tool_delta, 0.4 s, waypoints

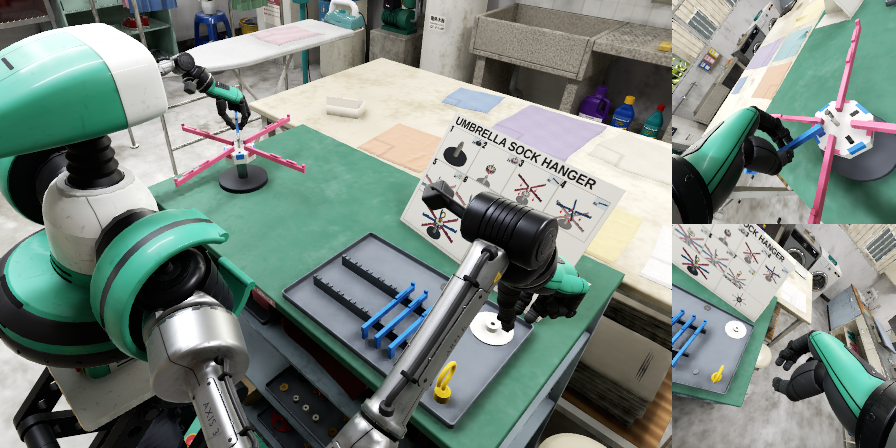R 228 445 394, 0 100 0, 82 0 57, 17, tips 15 31 125, 24 63 126, 6 63 126, -10 40 66, -21 39 60. L -292 591 1254, 7 99 8, -98 8 -19, 3, tips 16 -38 123, 24 -57 124, 6 -57 124, -10 -43 56, -22 -42 50. Base. Camera 1578, 0 61 80, 100 0 0

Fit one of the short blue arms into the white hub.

R500500500500500500501t500500500r500500500l500500500 L500501514499500500497t501490497i499506498m500506497r500501501l501500500 B500500500
